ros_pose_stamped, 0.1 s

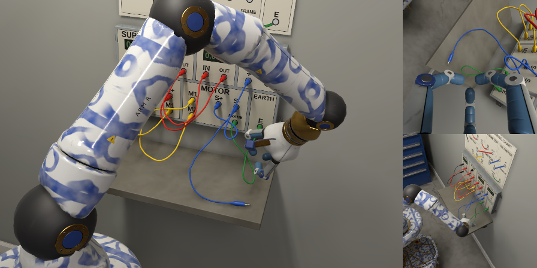R 501 -226 978, 40 49 -77, 86 10 51, 22, tips 0 -19 133, 16 9 133, -16 10 133. Base. Camera -290 -312 1456, 85 25 -47, 30 -95 5
pose: {position: {x: 0.5010, y: -0.2264, z: 0.9784}, orientation: {x: 0.583, y: 0.740, z: 0.336, w: 0.009}}
gripper: {position: 0.0219}
thumb: {thumb_x: 0.0000, thumb_y: -0.0189, thumb_z: 0.1328}
index: {index_x: 0.0164, index_y: 0.0094, index_z: 0.1331}
middle: {middle_x: -0.0165, middle_y: 0.0097, middle_z: 0.1325}
base: {forward: 0.0000, left: 0.0000, turn_left: 0.000}

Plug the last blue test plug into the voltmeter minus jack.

pose: {position: {x: 0.4874, y: -0.2265, z: 0.9554}, orientation: {x: 0.584, y: 0.773, z: 0.248, w: 0.009}}
gripper: {position: 0.0226}
index: {index_x: 0.0170, index_y: 0.0099, index_z: 0.1329}
middle: {middle_x: -0.0167, middle_y: 0.0099, middle_z: 0.1324}
base: {forward: 0.0001, left: 0.0000, turn_left: 0.000}
